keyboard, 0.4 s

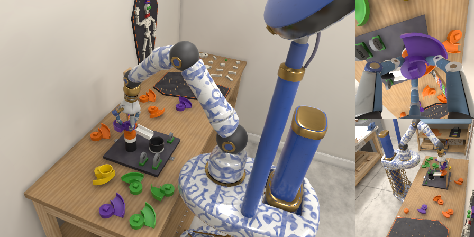R -191 830 1066, -13 99 6, -36 -11 92, 52, tips 0 -33 146, 30 17 146, -30 18 146. Base. Camera 999, 3 59 80, 100 -5 0

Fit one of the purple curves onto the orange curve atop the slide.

> f3 x15
